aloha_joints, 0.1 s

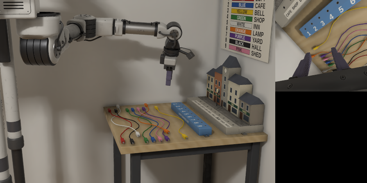R joints -70 96 95 82 -84 -89 9, 753 344 164, 0 23 -97, -36 -91 -22, 52. Torso joints 683. Base. Camera 318 -1146 517, 19 95 -25, 98 -19 0
[-1.229, 1.683, 1.657, 1.429, -1.461, -1.546, 0.164, 0.47, 0.683, 0.000, 0.000, 0.000]

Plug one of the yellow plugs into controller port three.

[-1.205, 1.697, 1.733, 1.418, -1.385, -1.563, 0.348, 0.29, 0.683, 0.000, 0.000, 0.000]
